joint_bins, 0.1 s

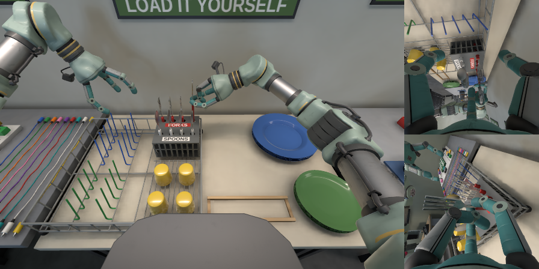R joints 76 20 -65 61 -81 75 -83, 633 35 971, 2 89 -46, 0 -46 -89, 13, tips 0 25 108, 9 3 144, -9 3 144. L joints 87 44 -61 70 -123 122 13, 594 278 1010, 8 -42 -90, 90 42 -11, 109, tips 0 63 146, 54 -31 147, -54 -31 146. Torso joints 294. Base. Head 0 46. Camera 108 1 1330, 69 0 -72, 0 -100 0

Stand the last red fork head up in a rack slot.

127 128 128 127 128 127 127 0 128 128 128 128 128 128 128 128 128 128 128 128 128 128 128 128 197 128 128 128 128 128 128 128 128 128 128 128 128 128 128 128
